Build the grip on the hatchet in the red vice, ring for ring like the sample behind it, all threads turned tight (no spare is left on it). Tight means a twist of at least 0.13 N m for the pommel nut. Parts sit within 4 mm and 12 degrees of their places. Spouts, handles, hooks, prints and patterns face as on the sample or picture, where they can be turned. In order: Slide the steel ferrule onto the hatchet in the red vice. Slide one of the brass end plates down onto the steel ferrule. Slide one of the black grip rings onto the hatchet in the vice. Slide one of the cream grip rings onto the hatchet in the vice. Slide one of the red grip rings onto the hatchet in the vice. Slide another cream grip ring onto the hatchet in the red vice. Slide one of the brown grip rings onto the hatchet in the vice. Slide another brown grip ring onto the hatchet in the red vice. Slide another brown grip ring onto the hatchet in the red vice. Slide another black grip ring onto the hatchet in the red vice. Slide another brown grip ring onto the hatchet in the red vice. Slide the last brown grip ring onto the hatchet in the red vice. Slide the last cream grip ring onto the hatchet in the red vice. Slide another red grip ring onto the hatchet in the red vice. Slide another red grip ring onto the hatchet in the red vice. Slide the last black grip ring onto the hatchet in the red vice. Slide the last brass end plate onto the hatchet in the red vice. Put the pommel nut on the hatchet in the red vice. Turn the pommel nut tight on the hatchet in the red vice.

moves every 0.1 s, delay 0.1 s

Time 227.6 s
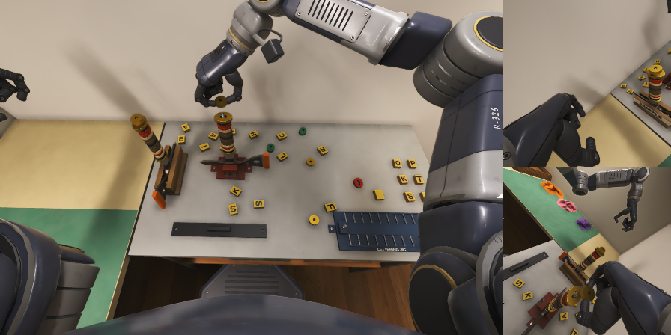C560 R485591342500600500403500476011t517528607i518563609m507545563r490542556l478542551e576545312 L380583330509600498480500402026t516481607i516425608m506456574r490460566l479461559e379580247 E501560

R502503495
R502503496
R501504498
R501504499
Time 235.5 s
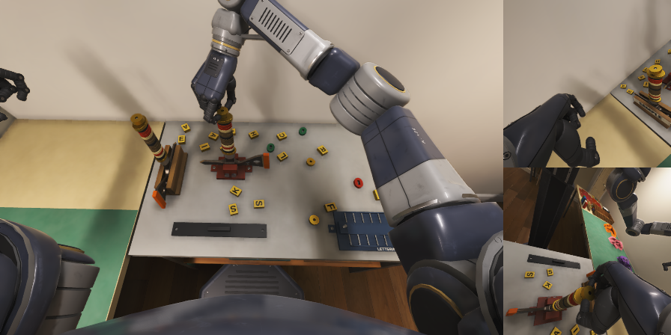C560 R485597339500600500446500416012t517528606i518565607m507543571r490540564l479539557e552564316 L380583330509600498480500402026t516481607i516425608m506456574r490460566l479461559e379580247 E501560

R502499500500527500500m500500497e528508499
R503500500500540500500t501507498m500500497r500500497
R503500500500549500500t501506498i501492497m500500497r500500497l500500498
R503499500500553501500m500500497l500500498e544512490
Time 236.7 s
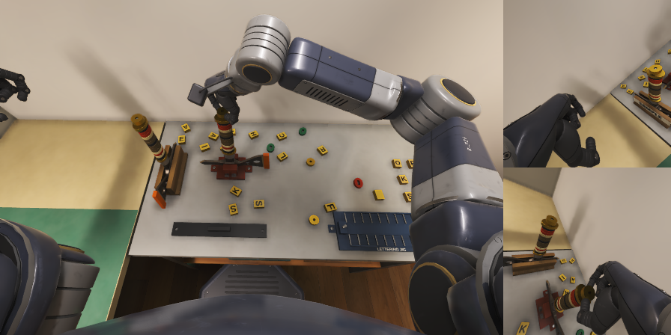C560 R486597339501600500444500583010t517529606i518565607m507544563r490541557l478541551e579567312 L380583330509600498480500402026t516481607i516425608m506456574r490460566l479461559e379580247 E501560

R502499498500551500500e457488510
R502499498501544500500
R502499498501533500500e468493503
R502499498500519500500e483492502
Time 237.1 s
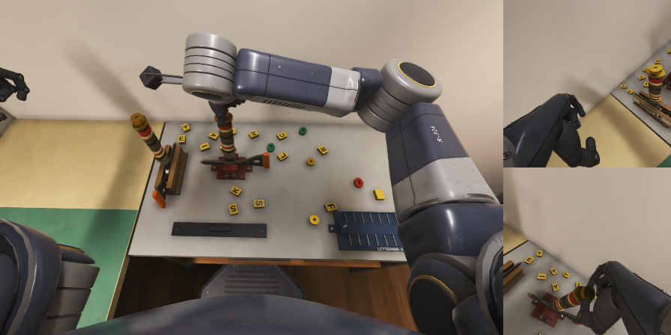C560 R486597339500600500510500599011t517529606i518565607m507545563r490542556l478542551e562562316 L380583330509600498480500402026t516481607i516425608m506456574r490460566l479461559e379580247 E501560

hold
hold
hold
R502499499500498500500t500505498i501493497r500501500
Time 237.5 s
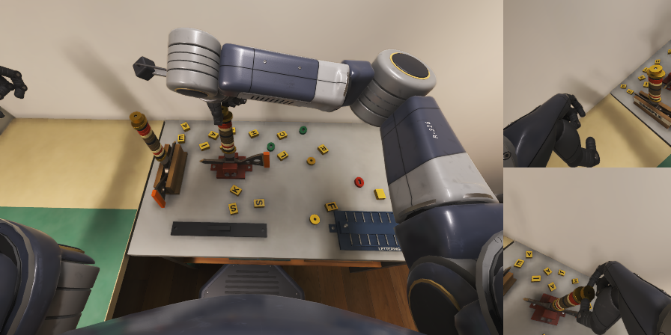C560 R486596339500600500521500598011t518529606i518565607m507545563r490542556l478542551e558559316 L380581330509600498480500402026t516481607i516425608m506456574r490460566l479461559e379579247 E501560

R502499499500495500500t500502499i500497499e505493500
R502499499500487501500t500499500i500501500r500499500e515488500
R502500499500477501500t500498500i500502500r500499500
R502500500499463500500t499497500i500503500
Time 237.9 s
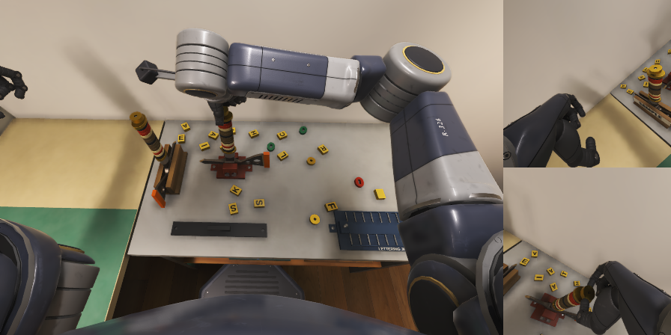C560 R486596339500600500508499600013t518528606i517566608m507545563r490542556l478542551e561556316 L380581330509600499480500402026t516481607i516425608m506456574r490460566l479461559e379579247 E501560

R501500500499452500500t499496500i500503500
R501500500500448501500t498495501i499505500m500499504r500500503l501498502
R500499500500449501500t499496500i499503500m500498507r500499504l500499503
R499498499500450501500t499498500m500498507r500497504l501498505
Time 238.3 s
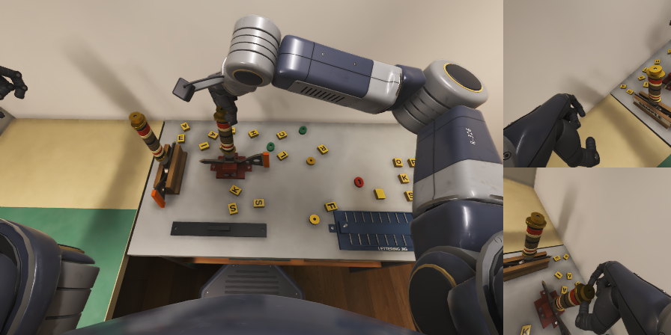C560 R486596339501600499443501582020t517523607i517571608m507545565r490541558l478541552e576561313 L380581330509600498480500402026t516481607i516425608m506456574r490460566l479461559e378579247 E501560

R499498499500451502500m500499507r500499506l500499504e512514494
R500498500500452502500m500500505
R500498500501453501500l500500502
R500500499501452501500r500500502
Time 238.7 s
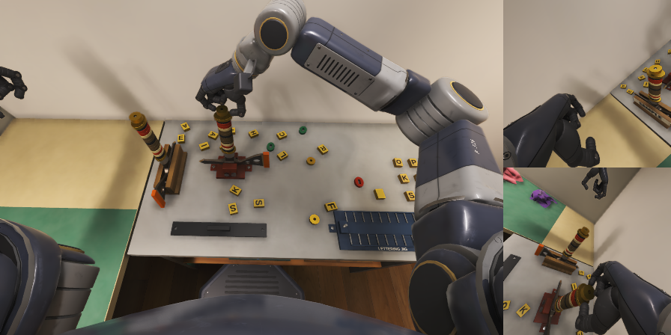C560 R486596340501600499402501522020t516522607i517571608m507543573r490540564l478540557e581567311 L379581330509600499480500402026t516481607i516425608m506456574r490460566l479461559e379579247 E501560

R500500499500450500500l500500502
R500500498500448500500r500500501e459490511
R499499498500447501500m500500501e456480509
R500499499501454501500l501500501
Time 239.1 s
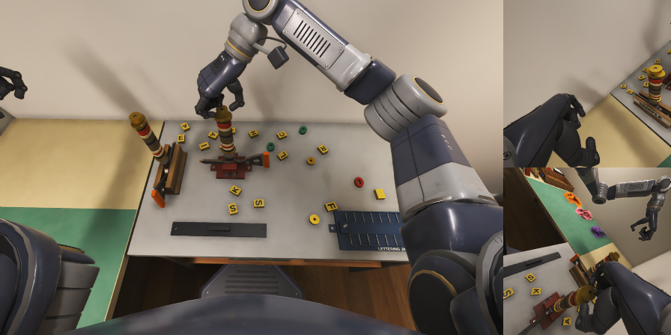C560 R485596339501600500414500448021t516522607i517571608m507543574r490540566l478540559e568568314 L380581330509600498480500402026t516481607i516425608m506456574r490460566l479461559e379579247 E501560

R501499499501465500500
R501499498500478500500l501499501
R502499498500490500500
hold
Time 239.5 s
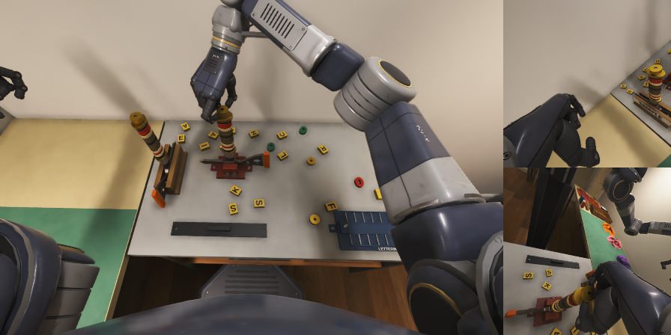C560 R485596339500600499446499416021t516522607i517571608m507543574r490540566l479539560e553562316 L380581330509600499480500402026t516481607i516425608m506456574r490460566l479461559e379579247 E501560

hold
hold
Rt501505500i501495500
hold
Ri501495500
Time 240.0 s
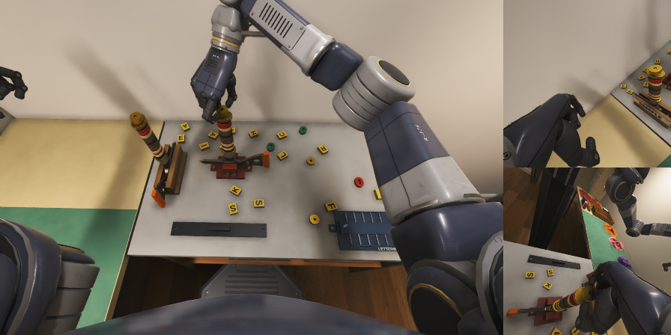C560 R485596339500600500447500415019t516523607i517570608m507543574r490540566l479539560e552562316 L380581330509600498480500402026t516481607i516425608m506456574r490460566l479461559e379579247 E501560

Rt500502500i500495500
Rt500499500i500497500
R501500499t500499499i500498499m500500499l500500499
Rt500503498i501496497m500500497r500500497l500500498
Rt500505498i501494497l501500497
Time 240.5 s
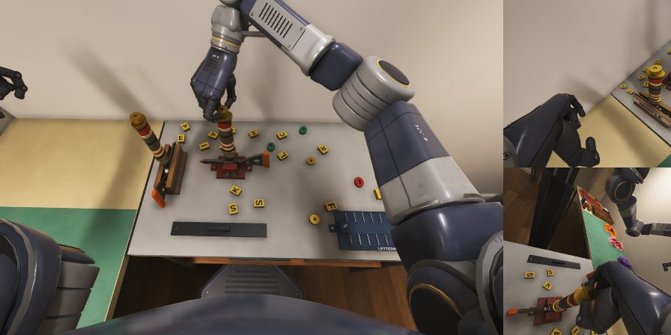C560 R485596339500600500447500415014t517525606i517565608m507543574r490540566l479539559e552562316 L380581330509600499480500402026t516481607i516425608m506456574r490460566l479461559e379579247 E501560

R501499500500506500500m500500497r500500497
R501499500500515500500t500506499i501492498m500500497r500500497l501501497
R502499500501527500500i501491497m500500497r500500497e530507499
R502500500501540500500t501506498m500500497r500500497l500500498
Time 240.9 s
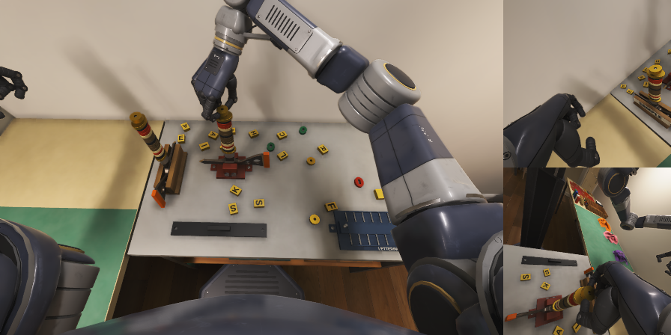C560 R485596340500600500434500425011t517528606i518564608m507543570r490540562l479539556e555563316 L380581330509600499480500402026t516481607i516425608m506456574r490460566l479461559e379579247 E501560

R503500500500547500500m500500497r500500497l500500498e546511493
R503500500499548501500m500500497l500500498
R503500500500549501500m500500497r500501497l500501498
R503499500500549501500e532494491
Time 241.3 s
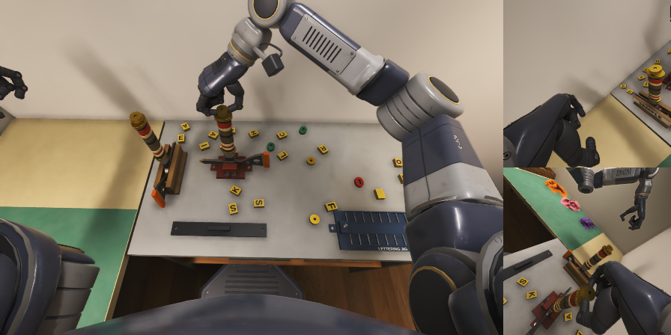C560 R485596340501600500401501483011t518528606i518564608m507544566r490540559l479540553e573567313 L380581330509600498480500402026t516481607i516425608m506456574r490460566l479461559e379579247 E501560

R503499499500548501500t499505498m500501498l500501498
R503500498500547500500e511494497
R503500498500547500500m500501498r500501499l500501499
R503500498500547500500
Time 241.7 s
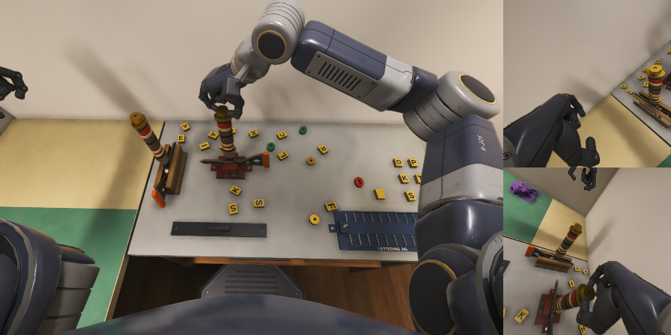C560 R486596340501600500415501552011t517528606i517565608m507544564r490541557l478541551e583564311 L380581330509600498480500402026t516481607i516425608m506456574r490460566l479461559e379579247 E501560

R503500498501547500500
R502500498501548500500r499502499
R502500498500548500500e462485511
R502500498500548500500e457485508
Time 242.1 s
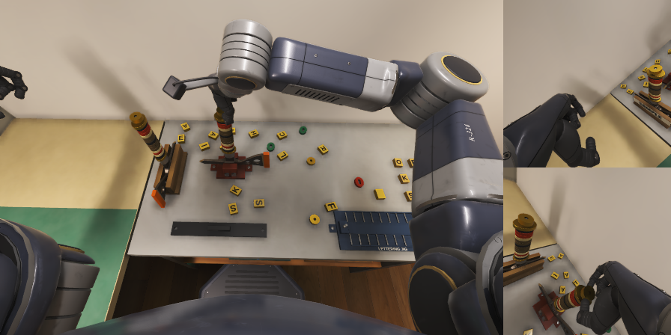C560 R486596339500600500470500595011t517528606i517565608m507545563r490542556l478541551e574558314 L380581330509600498480500402026t516481607i516425608m506456574r490460566l479461559e379579247 E501560

R502500498501545500500t500504498i502493497
R502499498501535500500t500502499i501495498e465488502
R502500498500523500500t500501499m500500501r500500501e478484500
R502500498500511500500t499501499i500495498l501500501
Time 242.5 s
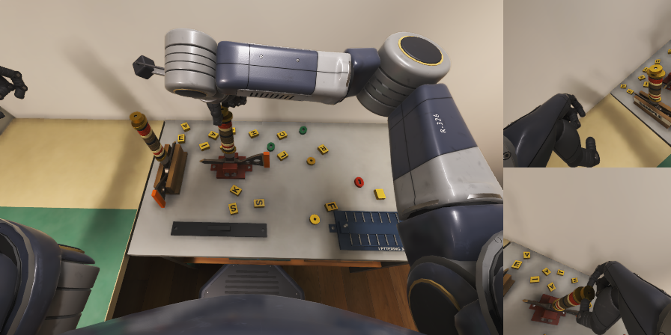C560 R486596339500600501529500596012t518528607i518565608m507545563r490543556l478542551e558553316 L380581330509600498480500402026t516481607i516425608m506456574r490460566l479461559e379579247 E501560

Rm500500502
Rr500500501
Rt499502499i501494498
Ri501496499
R501499498500498500500t500501500i500499500m500500499r500500499e500493499
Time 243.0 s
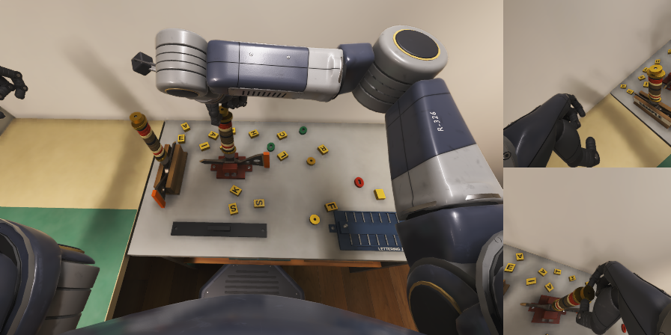C560 R486596339500600501535499594012t518528606i518565608m507545565r490543557l479542552e555551316 L380581330509600498480500402026t516481607i516425608m506456574r490460566l479461559e379579247 E501560

R501499499500493500500t500499500i500501500e506489499
R501500499500485500500t500497500i500502499e517490499
R502500500500474501500t499495500i499503499
R501500500499462501500t499495500i499505500m500500502r500500501l500499501
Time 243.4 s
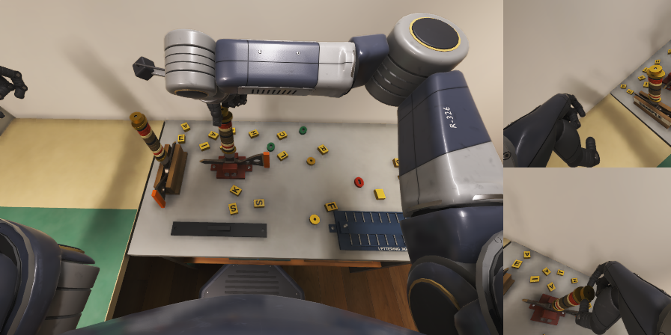C560 R486596339501600500519499598015t518526607i518567608m507545564r490543557l479541552e558547316 L380581330509600499480500402026t516481607i516425608m506456574r490460566l479461559e379579247 E501560

R501499500499454500500t499497500m500499505r500500503l500500503
R501499499500451500500m500499507r500499503
R500499499500452501500i500501500m500499507r500497504l500499503
R500499500500454501500m500500505r500498504l500499503e528517492
